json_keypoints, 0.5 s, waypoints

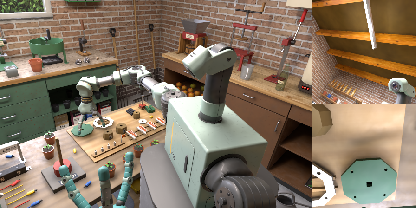R 376 -630 91, 3 4 -100, 99 -13 2, 142, tips 0 -83 146, 71 41 147, -71 41 147. L 339 115 475, 5 -56 82, -6 82 57, 142, tips 0 82 147, 71 -41 147, -71 -41 147. Base. Camera 340 469 813, -27 -84 -48, -96 28 5
{"right": {"points": [373.1, -635.6, 210.6, 296.0, -620.1, 89.0, 456.7, -640.9, 92.5], "thumb": [0.0, -82.5, 146.2], "index": [71.1, 40.9, 146.5], "middle": [-71.0, 40.8, 146.5]}, "left": {"points": [333.6, 182.8, 376.0, 334.2, 181.7, 520.8, 344.3, 48.5, 429.0], "thumb": [0.0, 82.0, 146.6], "index": [71.1, -41.1, 146.5], "middle": [-71.1, -41.0, 146.5]}, "base": [0.0, 0.0, 0.000]}

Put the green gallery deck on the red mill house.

{"right": {"points": [356.5, -667.2, 186.0, 281.8, -641.1, 64.8, 434.3, -695.2, 67.2], "thumb": [0.0, -82.9, 146.8], "index": [71.1, 40.9, 146.6], "middle": [-71.6, 40.7, 146.6]}, "left": {"points": [333.9, 182.9, 375.8, 334.4, 182.0, 520.6, 344.5, 48.6, 429.0]}}
